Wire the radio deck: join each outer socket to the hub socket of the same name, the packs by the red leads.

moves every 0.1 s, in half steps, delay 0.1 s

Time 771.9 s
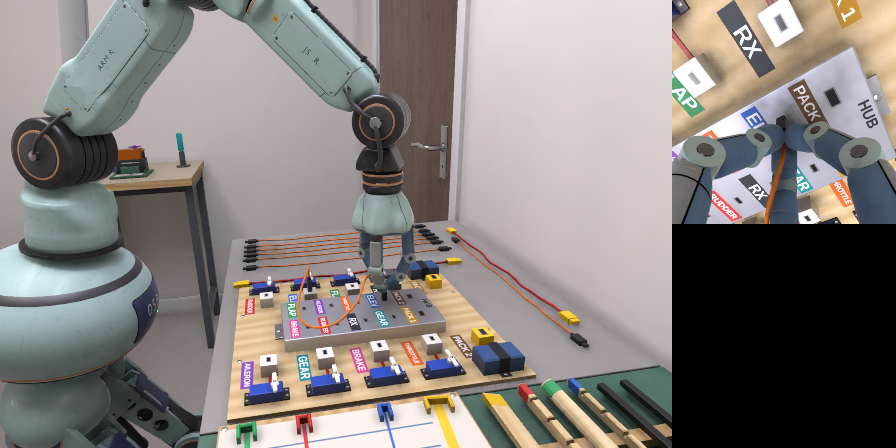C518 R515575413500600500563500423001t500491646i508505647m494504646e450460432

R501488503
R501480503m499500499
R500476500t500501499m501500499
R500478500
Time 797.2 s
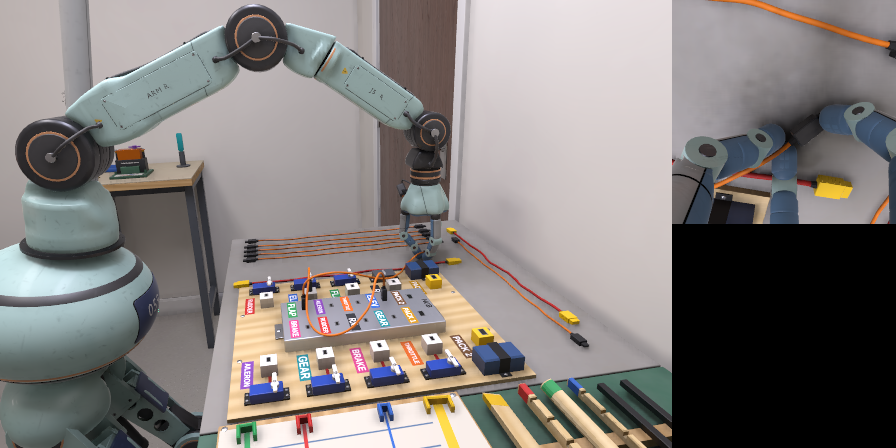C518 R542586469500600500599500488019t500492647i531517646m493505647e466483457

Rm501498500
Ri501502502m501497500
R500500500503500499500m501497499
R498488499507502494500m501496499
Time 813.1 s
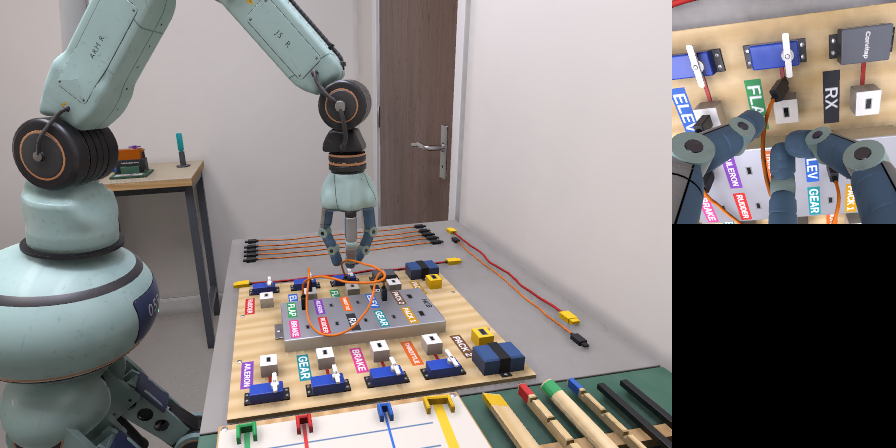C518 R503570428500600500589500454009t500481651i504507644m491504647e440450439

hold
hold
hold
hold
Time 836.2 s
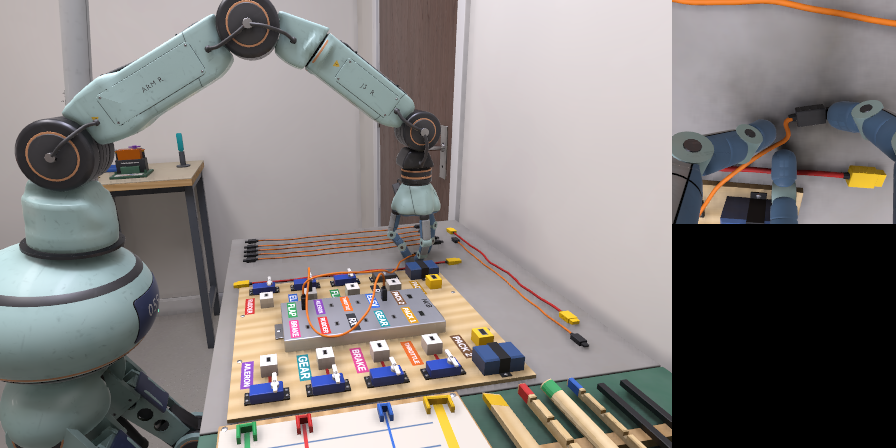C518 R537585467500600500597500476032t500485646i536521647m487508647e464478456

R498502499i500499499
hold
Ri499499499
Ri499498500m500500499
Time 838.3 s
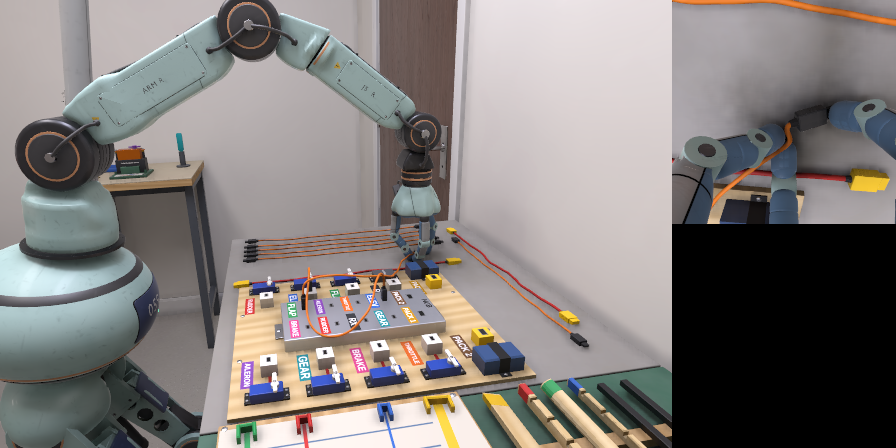C518 R537586466500600500597500476022t500492647i537521646m494504646e464478456

Ri497498501
R500498500500500500500i497498500
R500488500501500498500i497498499
R501472503507500494500i499499497
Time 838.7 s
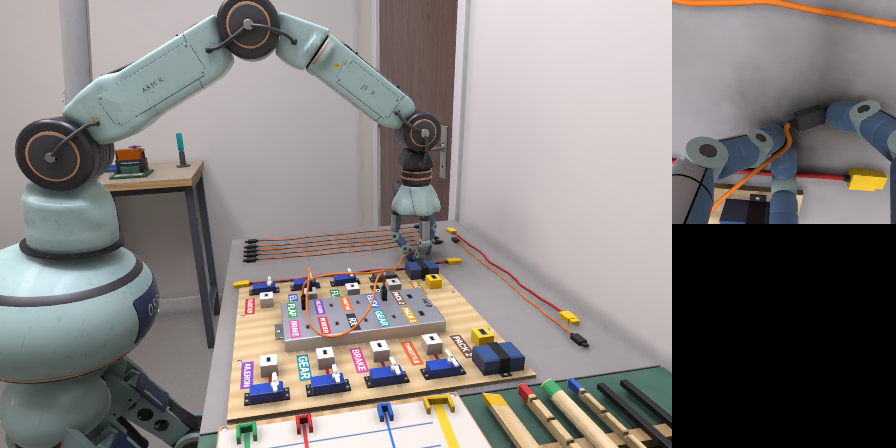C518 R537585467500600501597500476022t500492647i535520648m493504647e464478456

R504456506517498485500i501501499
R510452508521496480500i503502500
R513458510519496480500
R514470512515498484500
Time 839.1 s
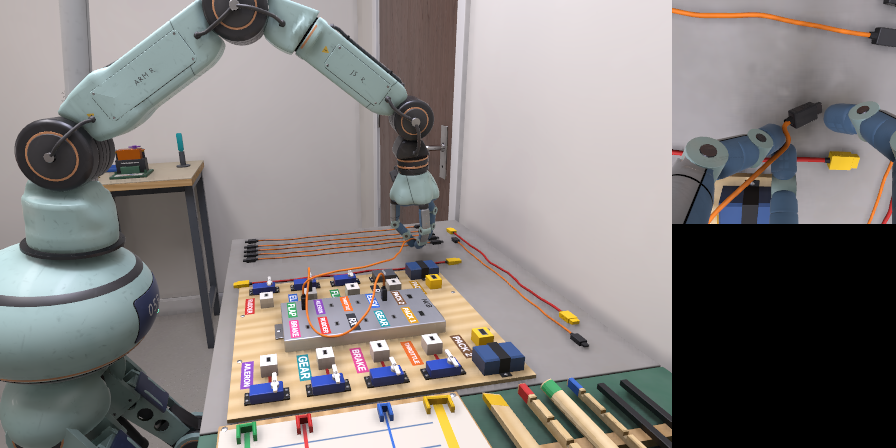C518 R538577468509599511597493477021t500492647i534520646m492504647e459470453

R516478515511500489500
R514488514507500492500
R508494507
hold
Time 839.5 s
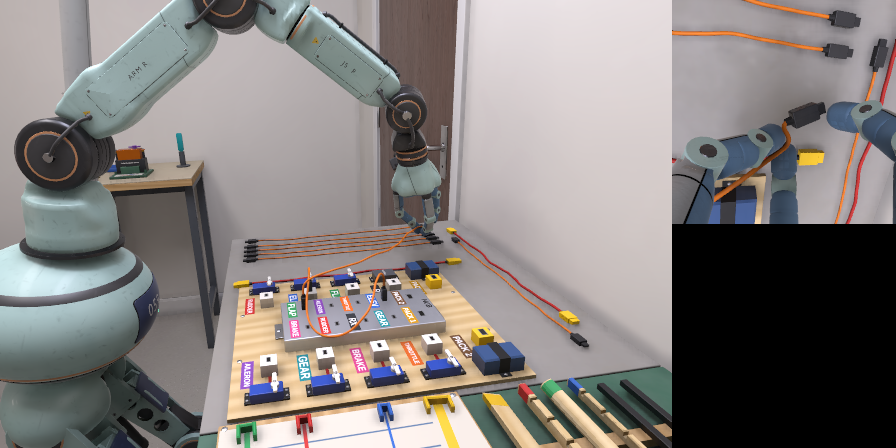C518 R541572471518596520596486477022t500492647i535521647m492504647e457467452

hold
hold
hold
hold
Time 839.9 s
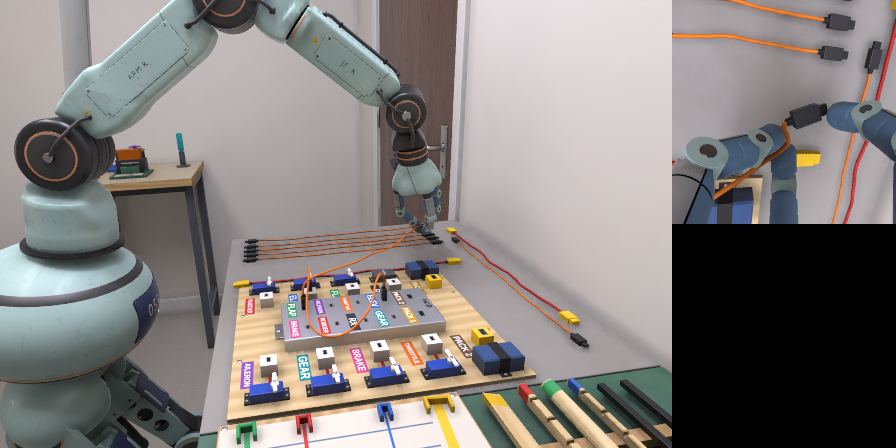C518 R542572472519596520596486477022t500492647i535521647m492504647e457467452

hold
hold
R503500503
R506500507
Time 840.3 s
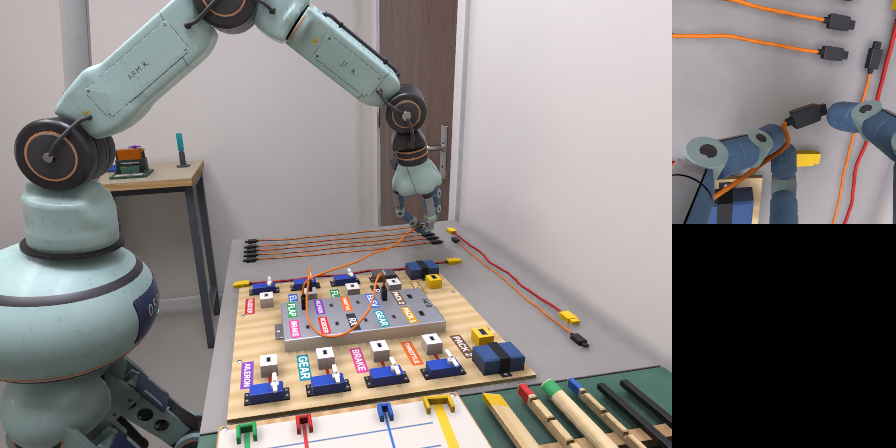C518 R542572472519596520596486477022t500492647i535521647m492504647e457467452

R507500509
R507500509
R507500509
R508500507
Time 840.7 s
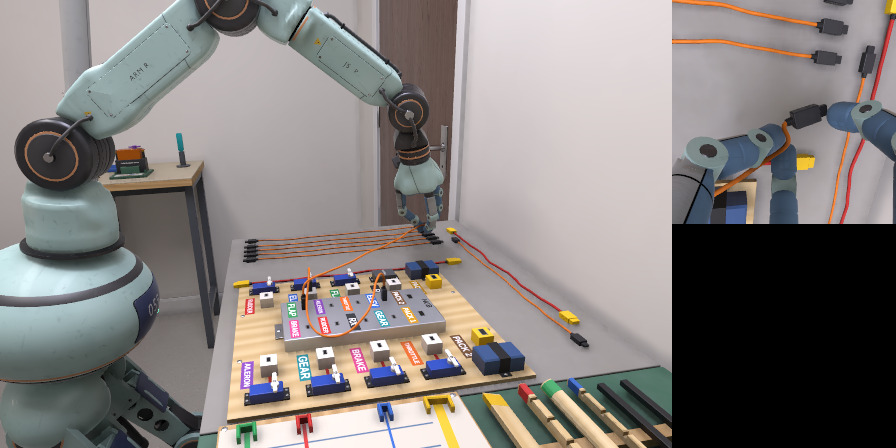C518 R543572473519596520596486477022t500492647i535521647m492504647e457468453

R505500504
hold
hold
R500500500
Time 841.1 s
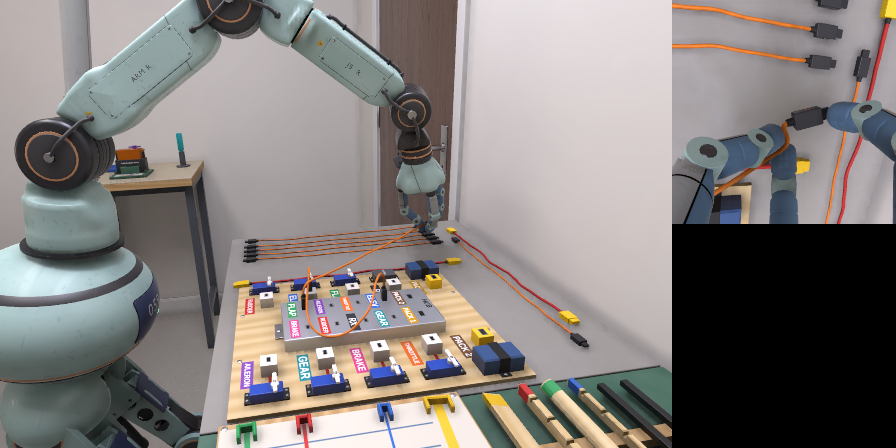C518 R544572474519596520596486477022t500492647i535521647m492504647e458469453

hold
hold
R503500503
R505500504
R506500507
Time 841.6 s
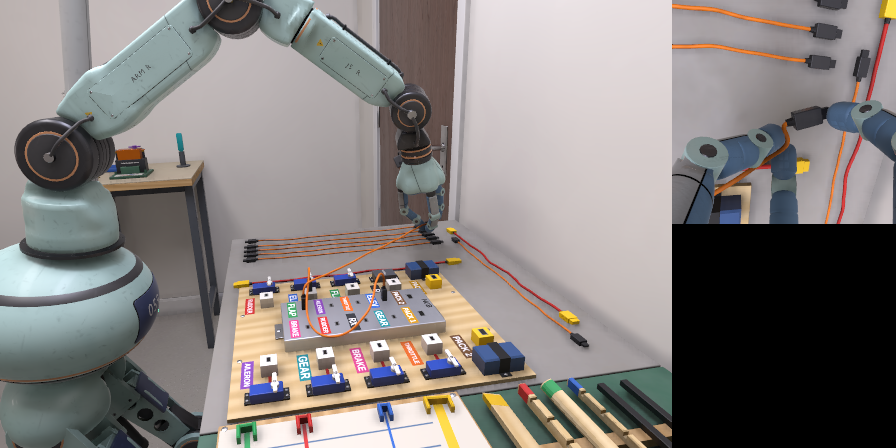C518 R544572475519596520596486477022t500492647i535521647m492504647e458469454

R506500507
hold
hold
hold
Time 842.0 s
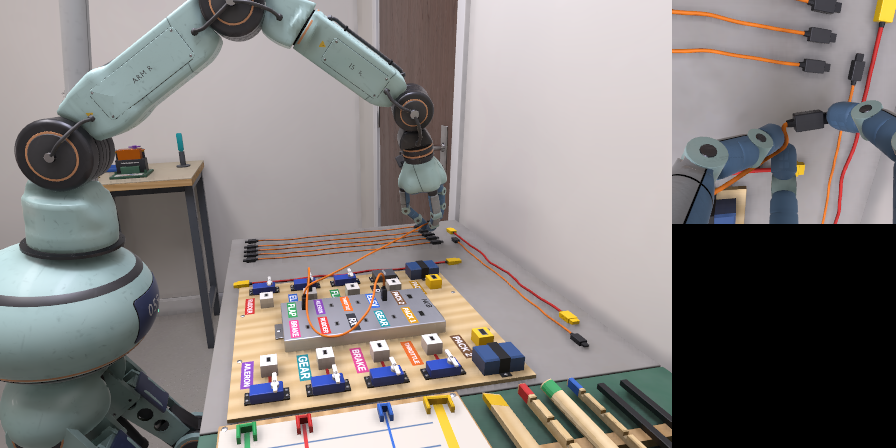C518 R545572476519596520596486477022t500492647i535521647m492504647e459470454

hold
R500502500506500496500
R500502500509500493500
R500500500510500491500
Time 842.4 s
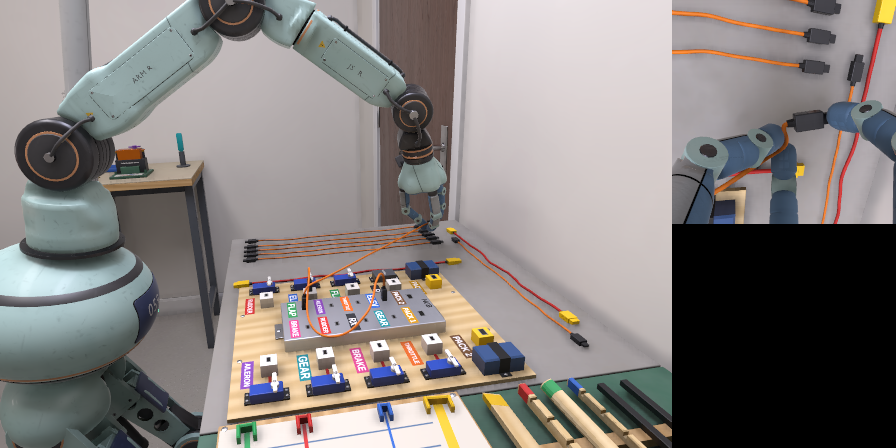C518 R545572476520596522596485477022t500492647i535521647m492504647e458469454

R500500500510500491500
R500500500510500491500
R502502501510500491500
R500502500510500491500
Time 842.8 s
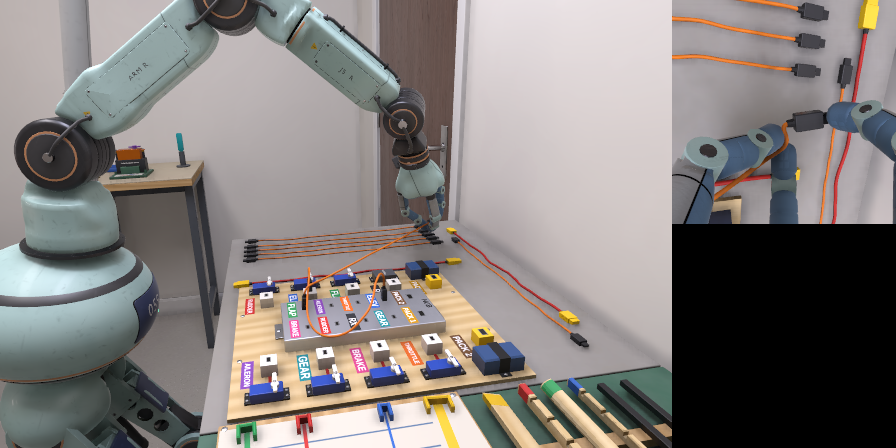C518 R545572476526592529595481476022t500492647i535521647m492504647e457467452

R501500498508500490500
R500500500505500493500
hold
hold
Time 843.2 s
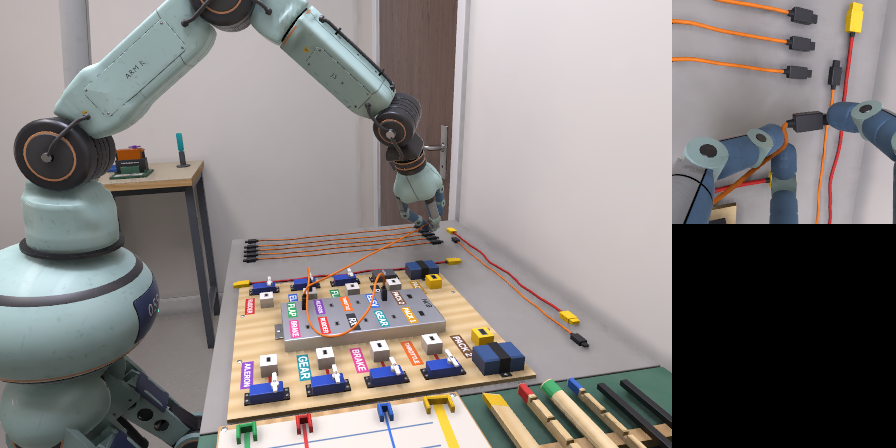C518 R546572476532588534594477474022t500492647i535521647m492504647e456466450

R502500501
R502502501499500502500
R501508503489500511500
R500516504479500520500
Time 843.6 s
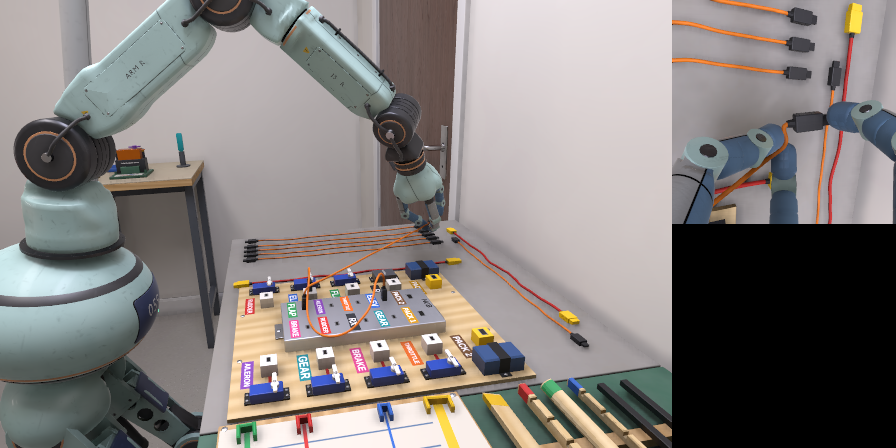C518 R546572476531589534594477474022t500492647i535521647m492504647e456466450

R502522505472500526500
R503526503472500527500
R502528501472500526500
R502532501473500524500
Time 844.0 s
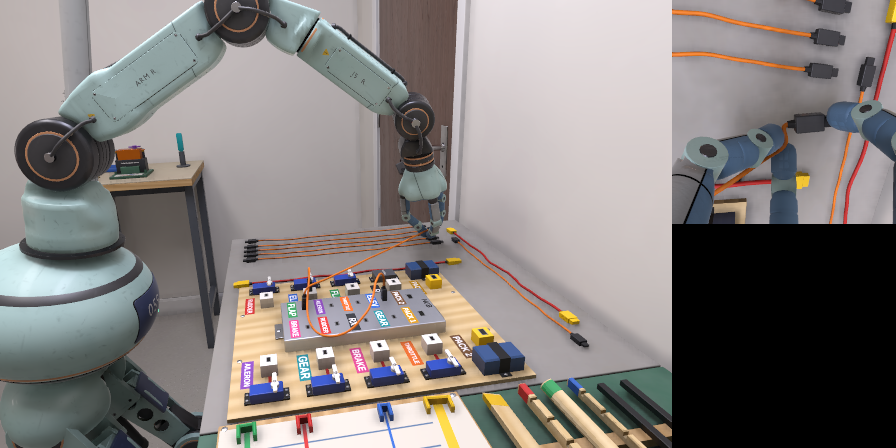C518 R545577476515597518597489478022t500492647i535521647m492504647e461474455

R502534501479500520500
R499532502483500515500
R500518500
hold
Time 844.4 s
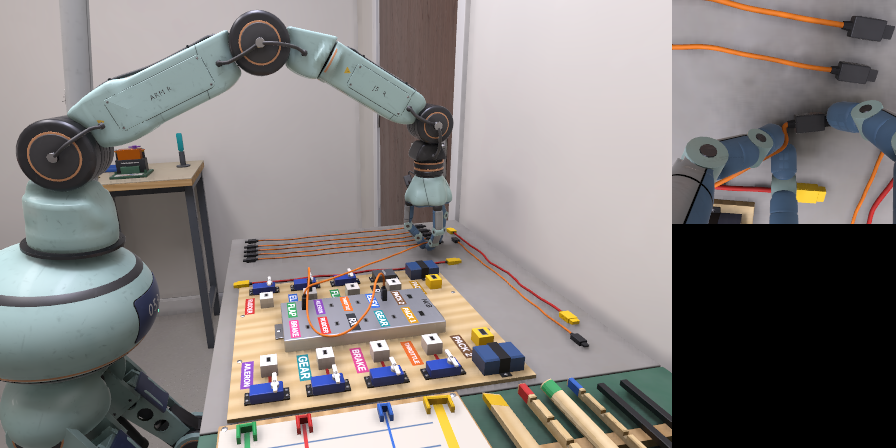C518 R545584476501600501598500479023t500492647i535521647m492504647e467485460

hold
hold
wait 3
R502500501
hold
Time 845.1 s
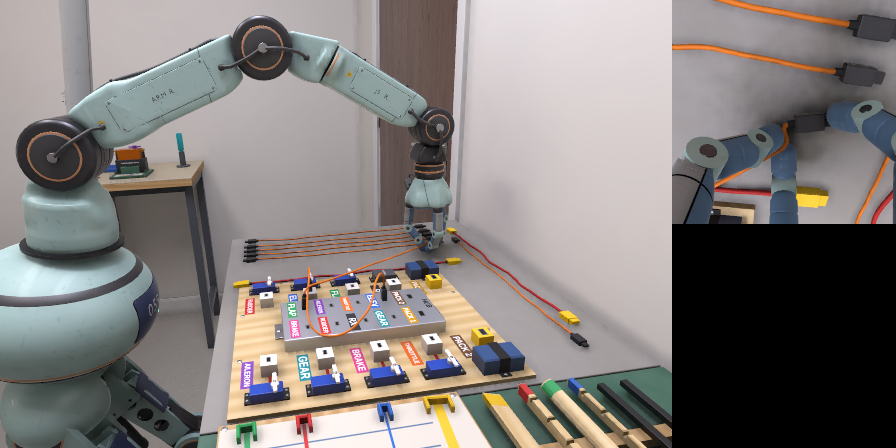C518 R545584476500600500598500479023t500492647i535521647m492504647e467486460

hold
hold
Rt500485500m491506500
hold
Rm490506500
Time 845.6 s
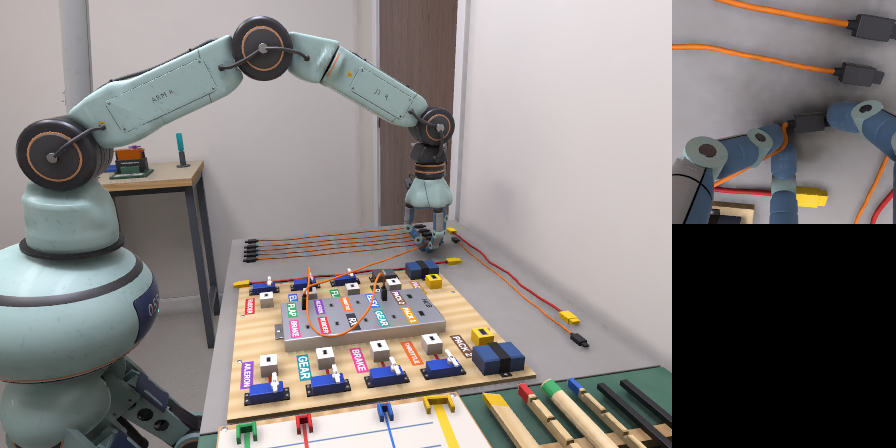C518 R545584476500600500598500479023t500492647i535521647m492504647e467487460

Rm493504500
hold
hold
hold
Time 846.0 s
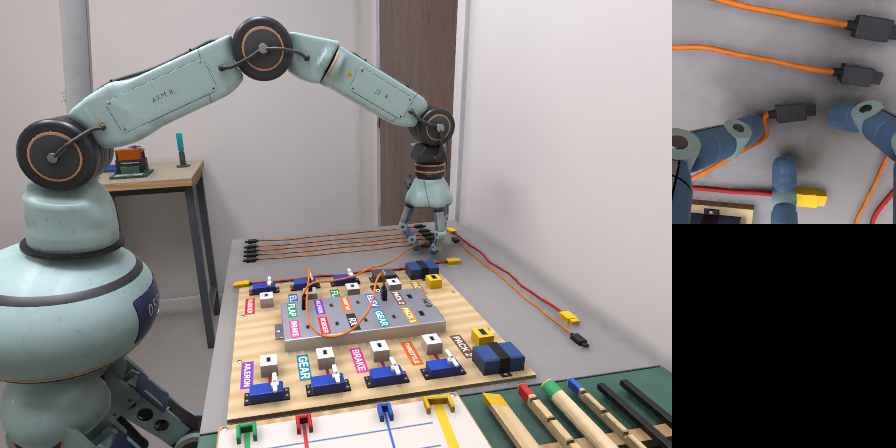C518 R545584476500600500598500479041t500477647i535521647m482511646e467487460

hold
hold
R500476500
R500458500
R499468502
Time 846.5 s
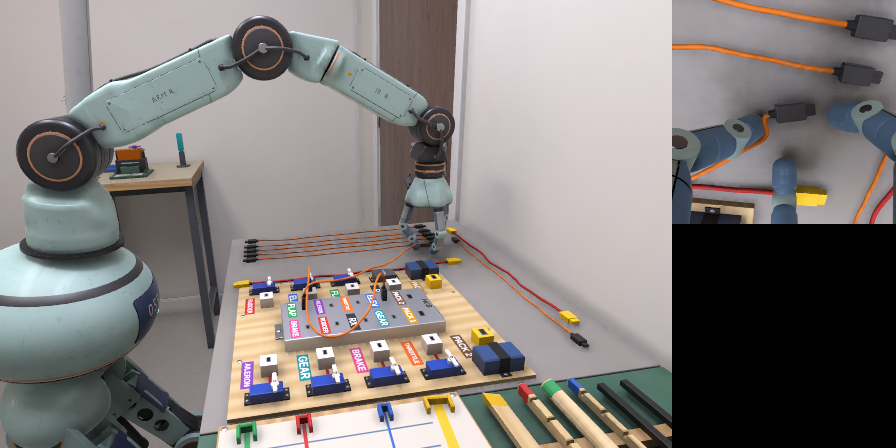C518 R545583476500600500598500479042t500477647i535521647m481512647e467486460

hold
R500498500
hold
hold
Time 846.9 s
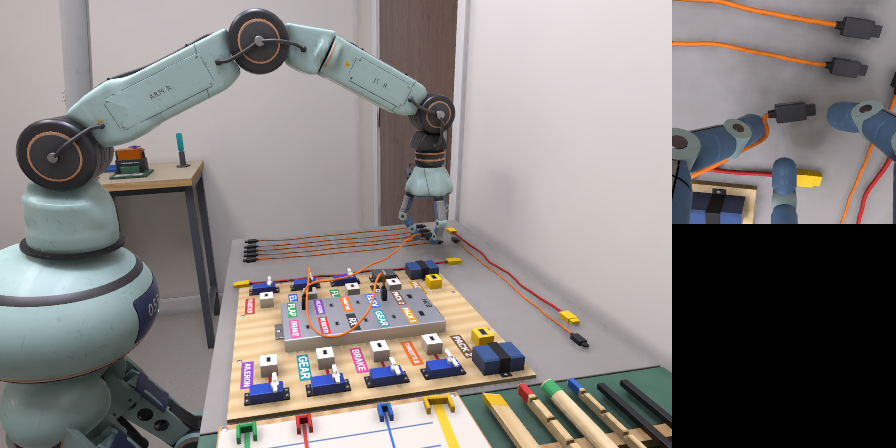C518 R545578476500600500598500479042t500477647i535521647m481512647e466484460

hold
hold
R500514500
R498528499
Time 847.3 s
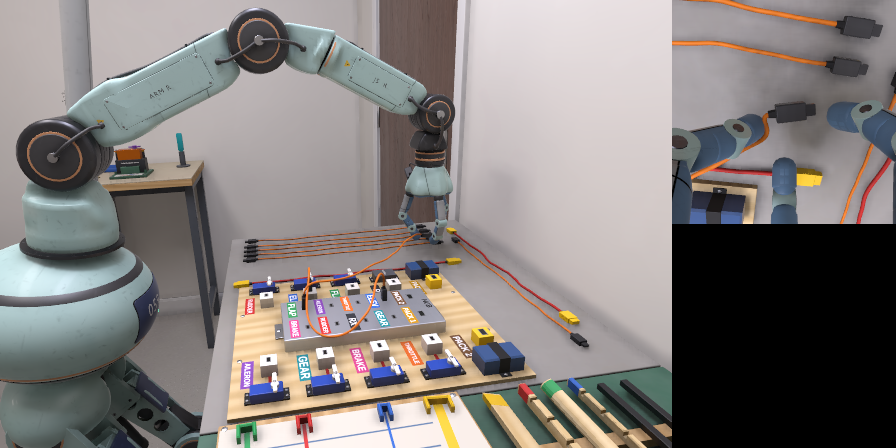C518 R545578476500600500598500479042t500477647i535521647m481512647e466484460

R499534497
R499530497
R498518499
R500506500
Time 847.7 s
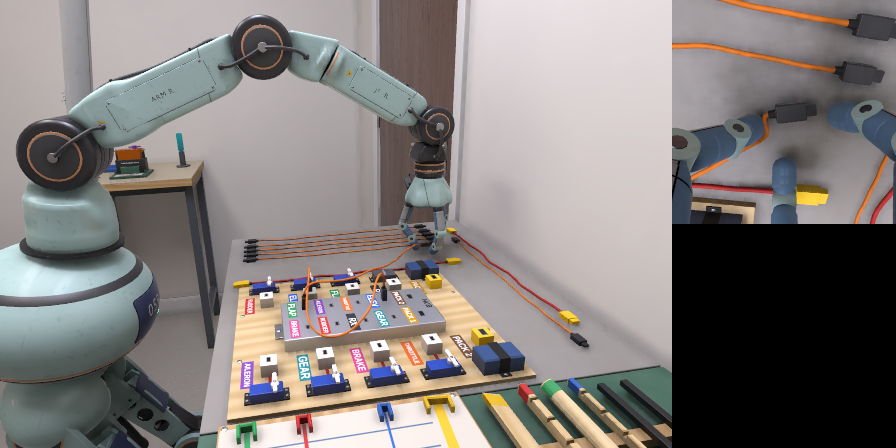C518 R545585475500600500598500479042t500477647i535521647m481512647e467486460

hold
hold
Rt500488500
Rt500478500
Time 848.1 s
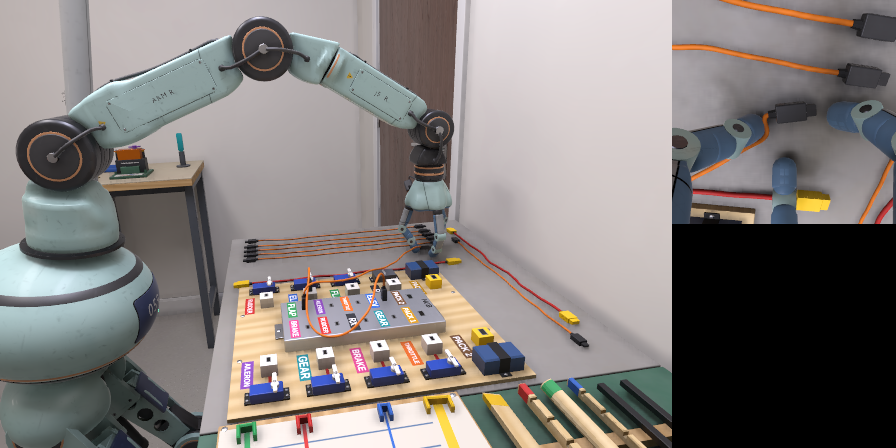C518 R545585475500600500598500479042t500477647i535521647m481512647e468487460

Rt500478500
Rt500485499
hold
hold
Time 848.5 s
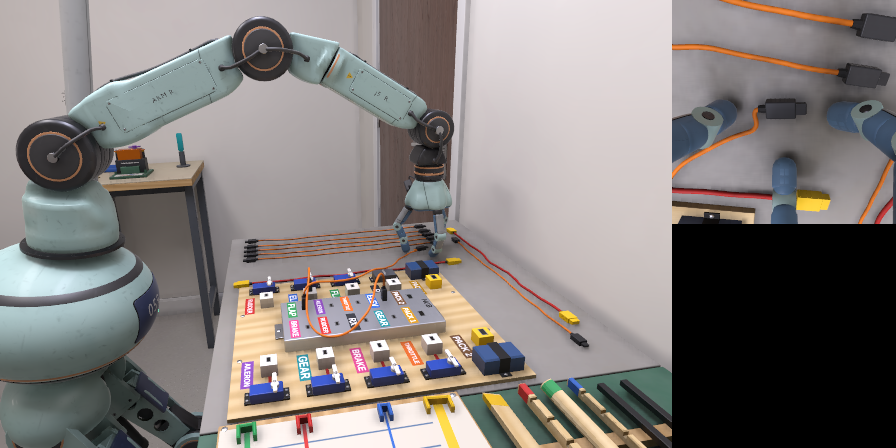C518 R545585475500600500598500479057t500454647i535521647m481512647e468487460

Rt500499500
hold
hold
R500486500
R500474500
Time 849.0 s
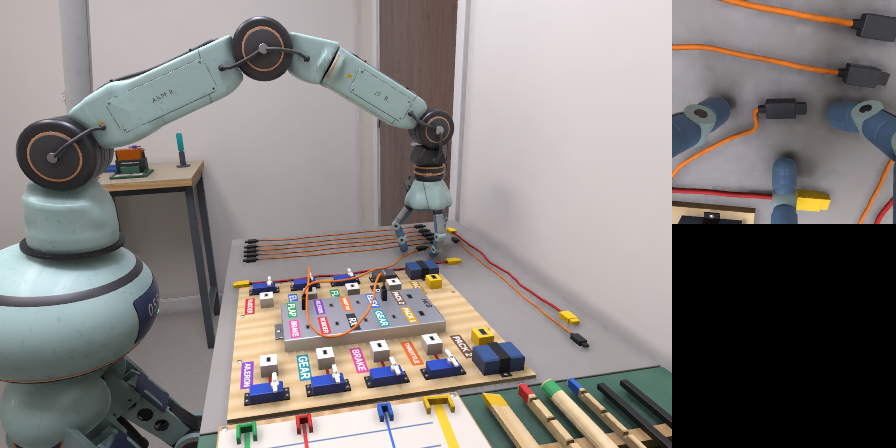C518 R545585475500600500598500479059t500452646i535521647m481512647e468487460

R500470500
R500474500
R500484500
R500494500
